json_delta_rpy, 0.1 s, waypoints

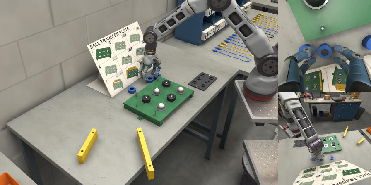R 900 -91 37, -1 0 -100, 79 62 -1, 49, tips 19 -32 147, 18 33 147, -18 33 147, -18 -33 147. Base. Camera 925 1269 892, 2 -81 -58, -100 -3 1

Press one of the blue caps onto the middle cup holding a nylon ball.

{"arm": {"position": {"x": 0.2, "y": 1.9, "z": -13.1}, "grip": 0.33, "thumb": {"thumb_x": 0.0, "thumb_y": 3.7, "thumb_z": 0.0}, "index": {"index_x": 0.0, "index_y": -3.0, "index_z": 0.0}, "middle": {"middle_x": 0.0, "middle_y": -3.0, "middle_z": 0.0}, "ring": {"ring_x": 0.0, "ring_y": 4.1, "ring_z": 0.0}}, "base": {"forward": 0.3, "left": 0.4, "turn_left": 0.0}}
